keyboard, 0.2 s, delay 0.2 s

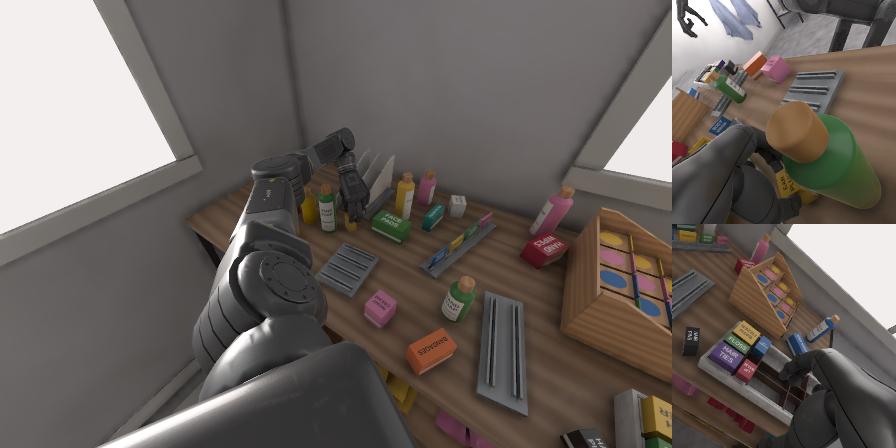R 448 350 -133, -1 100 0, 59 0 81, 70, tips 15 4 125, 24 89 126, 6 89 125, -10 40 66, -22 39 60. L 17 506 612, 0 100 0, -36 0 93, 31, tips 15 -24 124, 24 -69 125, 6 -70 125, -10 -40 64, -21 -39 58. Base. Head 67 40. Camera 564, -4 66 75, 100 6 0

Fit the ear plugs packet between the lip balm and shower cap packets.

L> d1 r11 x16 index 0 1 0 middle 0 1 0 ring 0 0 -1 little 0 0 -1
